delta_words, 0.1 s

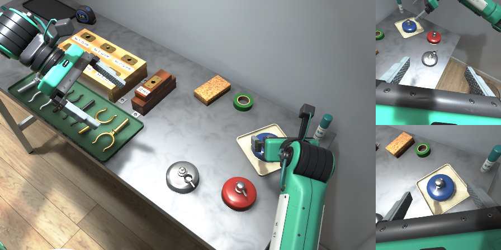R 223 670 481, 0 68 73, 100 0 0, 110. L -168 507 463, 74 62 -24, -30 -1 -95, 110. Camera 1590, 0 78 62, 100 0 0

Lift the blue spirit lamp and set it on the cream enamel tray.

done
